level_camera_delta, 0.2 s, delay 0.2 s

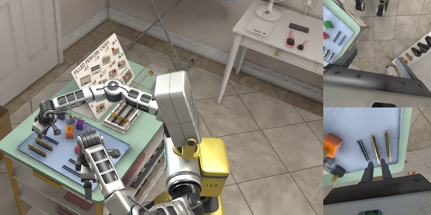R -396 1360 1182, -24 96 13, -48 0 -88, 22. L -116 1099 761, 0 100 0, 4 0 -100, 110. Base. Camera 2207, 8 69 72, 99 -12 0

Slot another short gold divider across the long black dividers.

R500553501 L500500500 B500500500
